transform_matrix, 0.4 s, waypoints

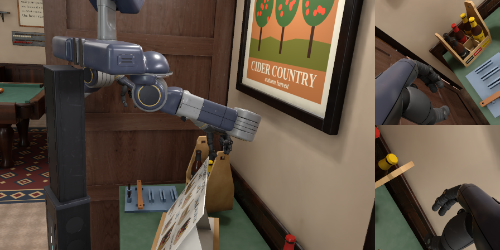R 454 -146 337, 6 -34 -94, 99 -6 9, 40, tips 15 19 124, 24 75 125, 6 74 125, -10 40 66, -21 39 60. L 303 363 443, 0 -1 -100, -87 50 0, 31, tips 15 -24 125, 24 -70 125, 7 -70 125, -10 -40 66, -22 -39 59. Base. Camera -406 -1053 788, 58 77 -27, 81 -59 6
right matrix: 0.088 0.994 0.062 0.454 0.940 -0.062 -0.336 -0.146 -0.330 0.088 -0.940 0.337; gripper: 0.040; thumb: 0.015 0.019 0.124; index: 0.024 0.075 0.125; middle: 0.006 0.074 0.125; ring: -0.010 0.040 0.066; little: -0.021 0.039 0.060
left matrix: -0.498 -0.867 -0.001 0.303 -0.867 0.498 -0.010 0.363 0.009 -0.004 -1.000 0.443; gripper: 0.031; thumb: 0.015 -0.024 0.125; index: 0.024 -0.070 0.125; middle: 0.007 -0.070 0.125; ring: -0.010 -0.040 0.066; little: -0.022 -0.039 0.059
base: 0.000 0.000 0.000

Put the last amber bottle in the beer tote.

right matrix: 0.450 0.893 -0.024 0.437 0.854 -0.438 -0.281 -0.293 -0.261 0.106 -0.959 0.320; ring: -0.010 0.041 0.066
left matrix: -0.498 -0.867 -0.001 0.303 -0.867 0.498 -0.009 0.362 0.008 -0.004 -1.000 0.443; middle: 0.007 -0.069 0.125; little: -0.021 -0.039 0.059
